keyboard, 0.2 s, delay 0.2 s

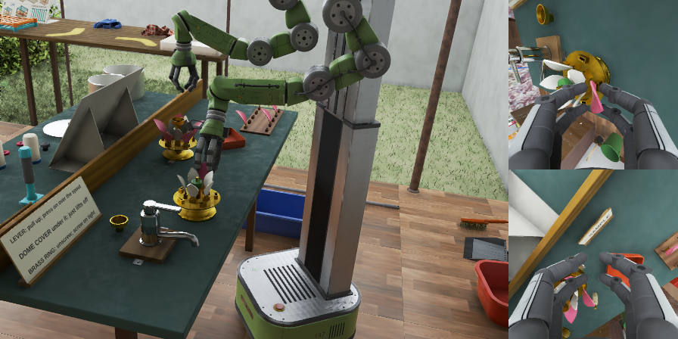R -240 588 1922, 1 100 0, 85 -1 52, 16, tips 18 -16 146, 18 16 146, -18 17 147, -18 -16 146. L -108 681 1402, -13 82 -55, 21 57 80, 16, tips 18 16 146, 18 -16 146, -18 -16 147, -18 16 146. Base. Camera 796, 3 43 90, 100 -6 0

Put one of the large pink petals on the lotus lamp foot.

R> d3 f10 w14 i1 e8 l2 L> r11 s6 i1 q3
